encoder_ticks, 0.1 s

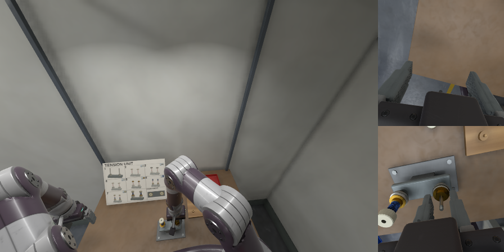R joints -32 36 44 95 2 5 38, 328 -18 119, 0 0 -100, -13 -99 0, 30. L joints 37 42 5 106 0 27 -37, 381 429 237, 0 0 -100, 0 -100 0, 94. Torso joints 884. Base. Camera 30 -17 959, 81 -19 -56, -23 -97 0
1680,2458,2548,3126,2068,2108,2481,30,2467,2527,2103,3259,2048,2351,1628,94,884,0,0,2048

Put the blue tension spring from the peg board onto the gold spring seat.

1684,2400,2534,3167,2061,2141,2484,30,2467,2527,2103,3260,2048,2351,1628,94,884,0,0,2048
